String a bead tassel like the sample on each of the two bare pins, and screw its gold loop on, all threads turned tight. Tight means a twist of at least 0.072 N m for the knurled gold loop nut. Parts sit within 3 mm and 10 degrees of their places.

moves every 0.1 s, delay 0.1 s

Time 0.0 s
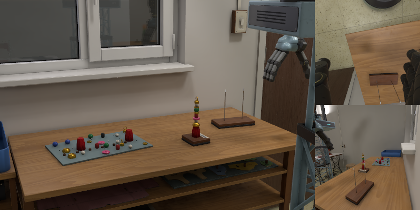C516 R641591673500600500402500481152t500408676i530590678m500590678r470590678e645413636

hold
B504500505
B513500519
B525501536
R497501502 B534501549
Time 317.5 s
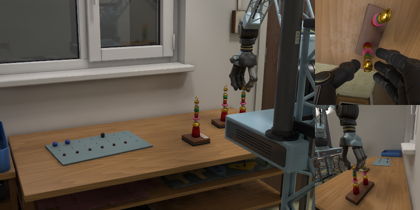C516 R609618739500600500441500581029t500473676i530525678m500525678r470525678e617485643

R500500500500453500500
R500500499500453501500
R500500500500453501500
R501500500501453500500
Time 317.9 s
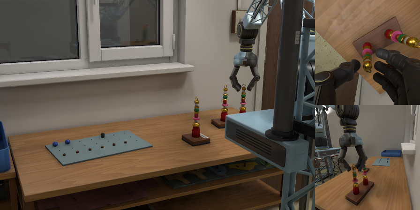C516 R609618739500600500402500521029t500473676i530525678m500525678r470525678e626486644

R500499500501453500500
R499499499500453500500
R500500500500453500500
R500501500500453501500
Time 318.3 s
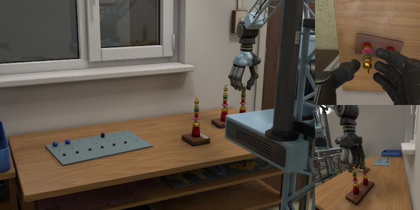C516 R609618738500600500413500451029t500473676i530525678m500525678r470525678e634487644

R500500500500453501500
R501499500501453500500t500502500i500499500m500498500r500497500
R500500500501454500500t500505500i500496500m500496500r500495500
R500500500500456500500m500496500r500495500
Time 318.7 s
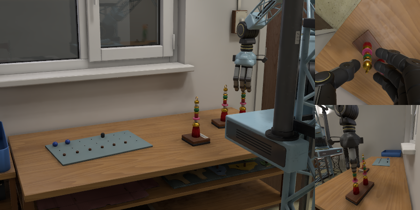C516 R609618739500600500467500406028t500473676i530525678m500524678r470524678e643490645

R500500500500470500500t500505500i500496500m500496500r500495500
Rt500505500i500496500m500496500r500496500
Rt500501500i500496500m500496500
Rt500502499i500501500m500501500r500499499
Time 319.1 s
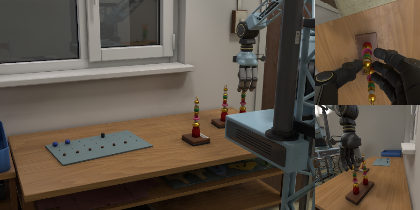C516 R609618739500600500511500401019t500478676i530520678m500519678r470518678e648493646

R500500500500515500500t500505498i500500499m500499499r500498499
R500501500500534500500t500509497i500499499m500497499r500497499
R499501499500544500500t500509497i500497499m500496499r500497499
R500500499499547500500m500495499r500497499
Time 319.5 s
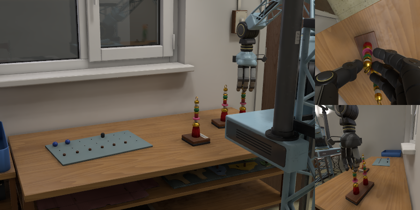C516 R609618739500600500486500401017t500479675i530519677m500519678r470516677e645491646

R500500499499548500500t500508497i500497499
R499501499500548500500i500498500r500498500
R499501499500547500500m500494498
R499501499499547500500t500507498r500499500
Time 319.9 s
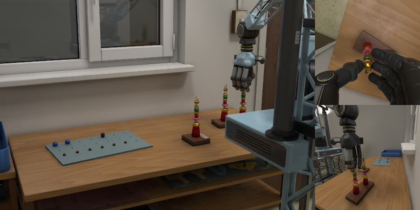C516 R609618739500600500424500435015t500481675i530516676m500519678r470513677e637488645

R499501500499547500500
R499501500500547499500
R499501500500547499500
R499501500500547500500t500506498m500493498
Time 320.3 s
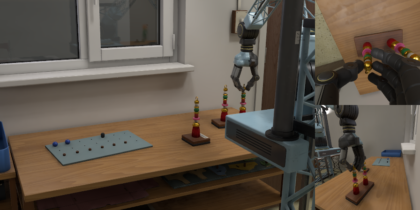C516 R609618739500600500400500502015t500481675i530515677m500520678r470512677e628486644

R500501500500548500500
R499501500499548500500t500505498
R499501501499547500500
R500501501500547500500
